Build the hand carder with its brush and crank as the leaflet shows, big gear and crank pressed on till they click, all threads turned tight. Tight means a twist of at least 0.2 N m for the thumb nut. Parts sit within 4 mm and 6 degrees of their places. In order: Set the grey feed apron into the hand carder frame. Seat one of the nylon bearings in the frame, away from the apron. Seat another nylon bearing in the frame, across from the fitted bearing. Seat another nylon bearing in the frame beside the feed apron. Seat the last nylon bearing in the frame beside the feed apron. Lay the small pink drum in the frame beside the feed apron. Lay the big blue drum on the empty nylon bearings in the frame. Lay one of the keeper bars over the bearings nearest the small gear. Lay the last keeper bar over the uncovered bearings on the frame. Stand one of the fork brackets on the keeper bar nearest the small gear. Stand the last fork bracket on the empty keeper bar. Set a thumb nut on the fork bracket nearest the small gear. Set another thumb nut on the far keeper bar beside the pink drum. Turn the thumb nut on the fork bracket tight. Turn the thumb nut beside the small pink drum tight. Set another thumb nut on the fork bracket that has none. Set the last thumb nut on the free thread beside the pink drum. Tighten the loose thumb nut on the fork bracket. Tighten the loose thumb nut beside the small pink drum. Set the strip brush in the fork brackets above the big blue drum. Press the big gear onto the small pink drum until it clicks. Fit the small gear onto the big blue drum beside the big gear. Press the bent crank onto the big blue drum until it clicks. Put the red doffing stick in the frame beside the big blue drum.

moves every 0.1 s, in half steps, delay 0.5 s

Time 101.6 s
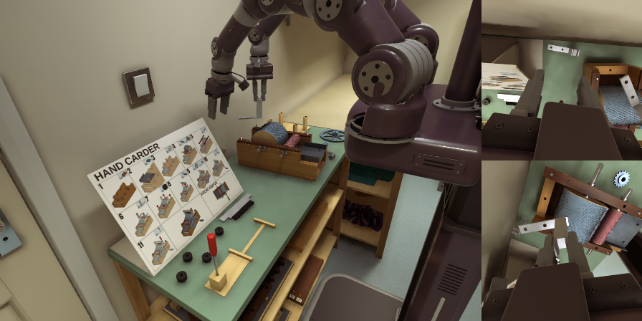C529 R511578511498600500600502497020e561479483 L471583486480597516564501577050e521492427

R506548502 L499588497
R501528498 L500574496
L500554496
R502498494 L501528496
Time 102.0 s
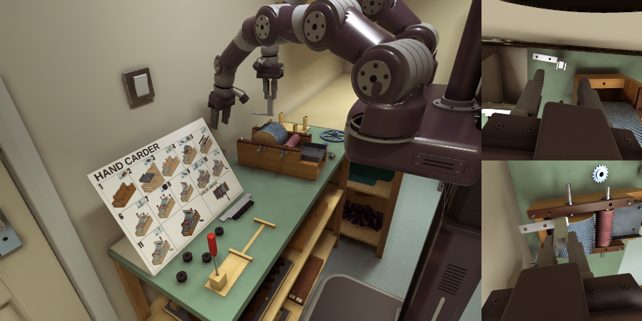C529 R522582522500600499589499454020e565479490 L470599496480597516564501577050e518509436

hold
hold
L501498496
hold
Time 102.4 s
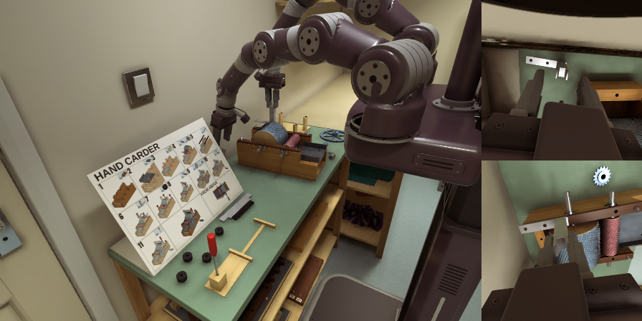C529 R523590523500600499587500450020e564484494 L470616496480597516564500577050e517523438

hold
L500498496
R500496496 L500498494
hold
hold
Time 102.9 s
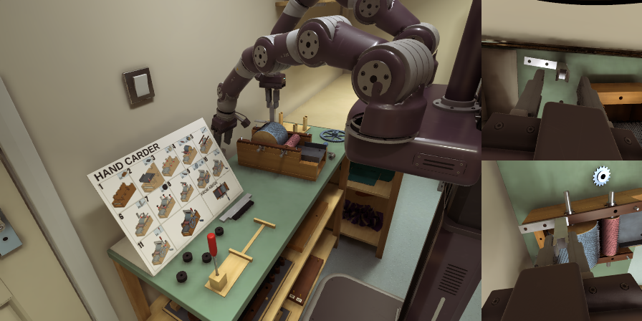C529 R523590523500600499587500450020e564484494 L470618496480597517564500577050e517526438

L501496498
hold
R500500496
R497502492501498498500
R495502490
